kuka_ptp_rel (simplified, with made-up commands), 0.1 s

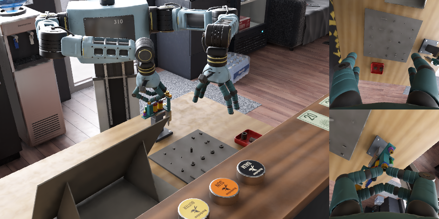R joints 96 -4 -97 84 -73 79 15, 344 129 973, -18 7 -98, -33 -94 -1, 4, tips 19 -9 108, 19 11 108, -19 5 107, -19 -6 107. L joints 100 48 -91 73 -86 98 -111, 559 318 1059, 0 0 -100, -72 -69 0, 112, tips 18 66 131, 19 -66 131, -19 -66 131, -19 66 131. Torso joints 713. Base. Camera 1593 21 1639, -86 11 -49, 14 99 -3

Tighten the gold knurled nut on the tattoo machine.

R: PTP_REL {A1 1.23, A2 0.55, A3 -0.99, A4 1.63, A5 -1.06, A6 -2.75, A7 13.05}
R: GRIP(0.0)
